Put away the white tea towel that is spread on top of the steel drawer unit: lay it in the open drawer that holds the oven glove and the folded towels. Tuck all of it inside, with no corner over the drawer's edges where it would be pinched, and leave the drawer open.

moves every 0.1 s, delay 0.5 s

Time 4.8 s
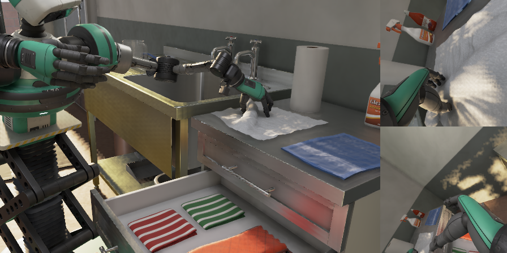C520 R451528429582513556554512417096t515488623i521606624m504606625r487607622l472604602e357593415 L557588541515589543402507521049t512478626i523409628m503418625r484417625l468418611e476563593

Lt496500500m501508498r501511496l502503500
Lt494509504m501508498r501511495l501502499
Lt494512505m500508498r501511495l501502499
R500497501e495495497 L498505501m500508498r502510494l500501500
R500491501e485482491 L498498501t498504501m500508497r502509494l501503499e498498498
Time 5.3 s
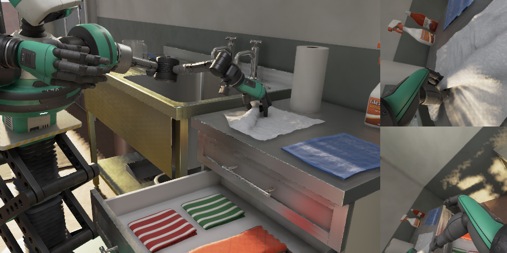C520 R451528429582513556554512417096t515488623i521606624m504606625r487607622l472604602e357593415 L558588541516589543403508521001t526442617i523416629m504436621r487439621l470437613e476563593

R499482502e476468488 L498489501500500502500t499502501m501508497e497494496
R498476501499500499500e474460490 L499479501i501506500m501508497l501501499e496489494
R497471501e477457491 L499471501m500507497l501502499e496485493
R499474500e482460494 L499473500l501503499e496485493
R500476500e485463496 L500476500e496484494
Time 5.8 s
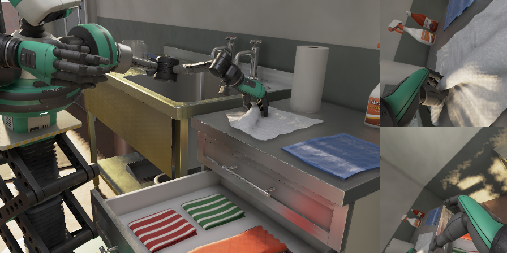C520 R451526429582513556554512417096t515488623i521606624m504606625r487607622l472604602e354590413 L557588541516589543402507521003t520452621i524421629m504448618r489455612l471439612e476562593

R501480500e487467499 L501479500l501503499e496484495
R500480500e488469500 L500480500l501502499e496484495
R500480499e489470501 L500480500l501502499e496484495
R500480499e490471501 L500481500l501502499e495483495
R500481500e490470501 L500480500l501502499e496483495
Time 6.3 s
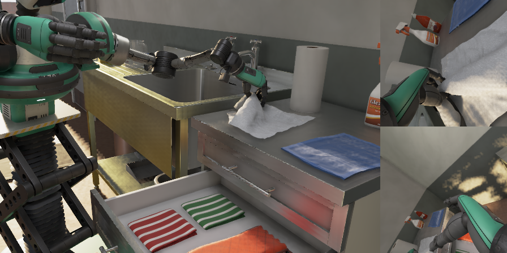C520 R450514430582512555554511417096t515488623i521606624m504606625r487607622l472604602e344569409 L557576541515589543402507521000t520454622i525427629m504455616r490459610l473444610e474555590

R501481499e490470500 L500481500l501502499e496484495
R501481499501500501500e491470499 L500481500l501501499e496485494
R501483499e490470500 L500484500l501501499e495486494
R501488499e487473501 L500488500l501501499e494488494
Re490482501 L500496500l500501498e496495494
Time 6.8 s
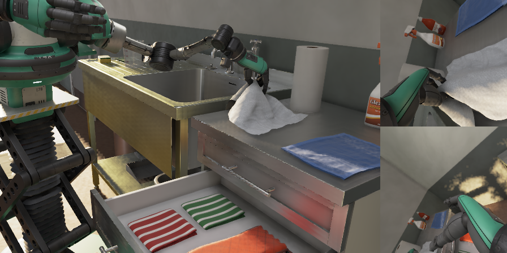C520 R451503429582512556555511417096t515488623i521606624m504606625r487607622l472604602e339554409 L557566541515589543402506521000t520454622i525427629m504455616r490459609l474447609e472547587

R500500500 Ll500501498e498501496
Ll501502498
Ll501503498
Ll501503497
L500498500500500500500
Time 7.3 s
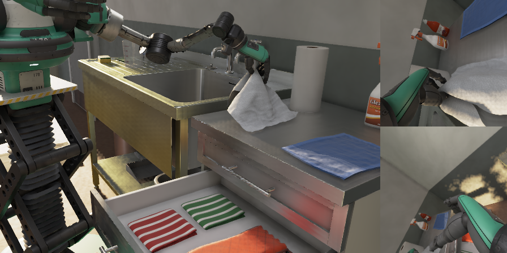C520 R451495429582512556555512417096t515488623i521606624m504606625r487607622l472604602e333540409 L557557541515589543402506521000t520454622i525427629m504455616r490459609l476450607e469540585

Ll501502498
Ll501502498
hold
hold
hold
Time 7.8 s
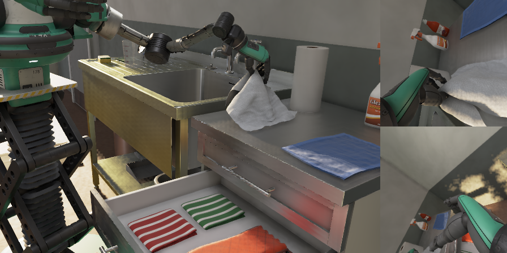C520 R451495429582513556554512417096t515488623i521606624m504606625r487607622l472604602e333540409 L557558541515589543402506521000t520454622i525427629m504455616r490459609l477454603e469541584

hold
hold
hold
hold
hold
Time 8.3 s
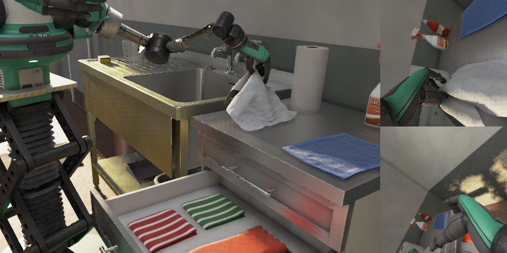C520 R451495429582513556554512417096t515488623i521606624m504606625r487607622l472604602e333540409 L557558541515589543402506521000t520454622i525427629m504455616r490459610l478456601e469541584

hold
hold
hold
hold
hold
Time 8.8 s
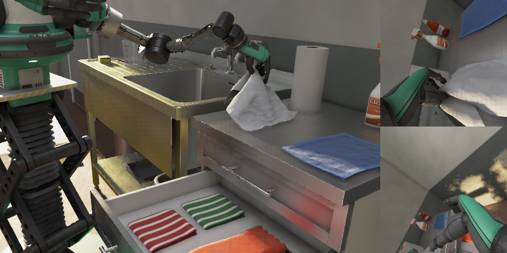C520 R451495429582513556555512417096t515488623i521606624m504606625r487607622l472604602e333540409 L557558541515589543402506521000t520454622i525427629m504455616r490459610l478456601e469541584

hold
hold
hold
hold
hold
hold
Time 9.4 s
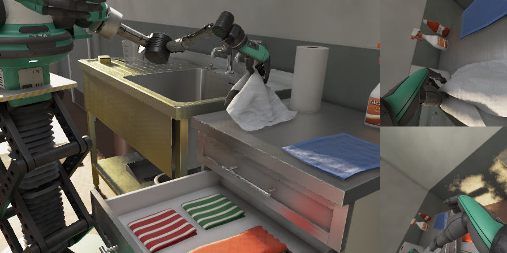C520 R451495429582513556554512417096t515488623i521606624m504606625r487607622l472604602e333540409 L557558541515589543402506521000t520454622i525427629m504455616r490459610l478456601e469541584

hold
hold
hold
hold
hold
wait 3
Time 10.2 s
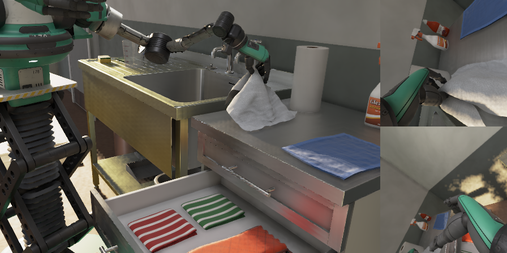C520 R451495429582513556554512417096t515488623i521606624m504606625r487607622l472604602e333540409 L557558541515589543402506521000t520454622i525427629m504455616r490459610l478456601e469541584

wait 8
Li498497499
Li496512498
Li497512498
Li499512497
Li499512496
Li499512496
Li499512495
Li499512495
hold
Li499512495
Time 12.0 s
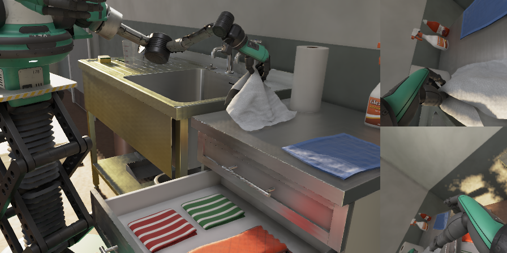C520 R451495429582513556554512417096t515488623i521606624m504606625r487607622l472604602e333540409 L557558541515589543402506521000t520454623i522440625m504455616r490459610l478456601e469541584

hold
hold
hold
Li498511495
hold
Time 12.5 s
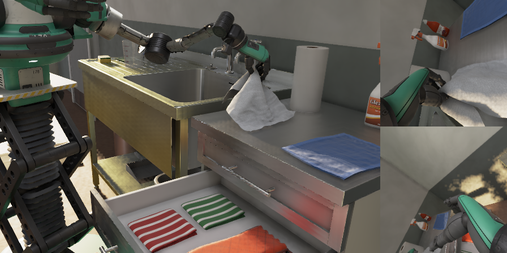C520 R451495429582513556554512417096t515488623i521606624m504606625r487607622l472604602e333540409 L557558541515589543402506521000t519457623i522443624m504456615r490459609l478456601e469541584

L498498498
L494495492498501498500
L489490482496502495500i499511495
L483485472494503492500
L478481463492504490500
